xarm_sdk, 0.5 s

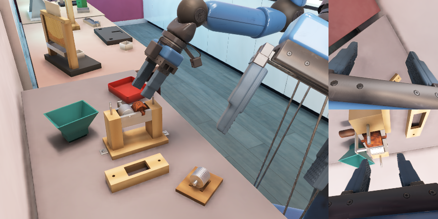R 532 -117 175, 61 14 -78, -22 97 0, 52. L 472 339 321, 56 18 -81, 75 -53 40, 94. Base. Camera 631 536 504, -20 -84 -51, -97 24 -1
right.set_servo_cartesian([532.2, -116.6, 175.3, -180.0, 38.9, -167.1])
right.set_gripper_position(474)
left.set_servo_cartesian([472.5, 338.8, 321.2, 153.7, -25.4, 66.4])
left.set_gripper_position(850)
base.move(0.0, 0.0, 0.0)

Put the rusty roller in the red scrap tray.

right.set_servo_cartesian([542.8, -128.7, 135.0, -180.0, 39.0, -167.2])
right.set_gripper_position(338)
left.set_servo_cartesian([472.7, 339.0, 321.1, 153.7, -25.4, 66.4])
base.move(0.1, 0.0, 0.0)
